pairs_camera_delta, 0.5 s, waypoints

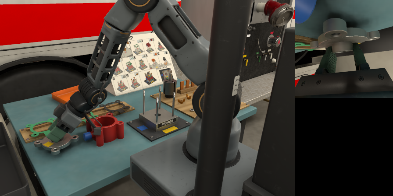R -300 113 789, -68 72 12, 25 39 -89, 39. Base. Camera 466, 1 -92 -39

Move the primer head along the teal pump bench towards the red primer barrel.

position x=+5 y=+13 z=-4 rotation rx=-0.2 ry=-3.6 rz=-0.7 grip=-39
